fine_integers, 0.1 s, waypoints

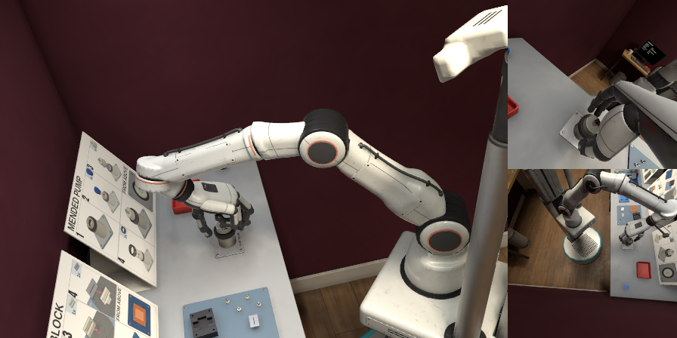R 593 165 65, 2 -1 -100, -63 -78 -1, 68, tips 21 22 177, 33 111 178, 9 111 178, -14 57 94, -30 55 84. Base. Camera -155 887 1069, 50 -60 -62, -82 -55 -14
59318,16533,6466,29593,-10524,283,6754,2118,2209,17665,3340,11061,17821,893,11124,17838,-1371,5737,9397,-3003,5523,8435,0,0,0

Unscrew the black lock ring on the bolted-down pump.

59142,16525,6230,23271,-21166,67,6864,2104,2222,17666,3325,11093,17822,892,11156,17832,-1375,5750,9308,-3045,5653,8338,60,-47,-1
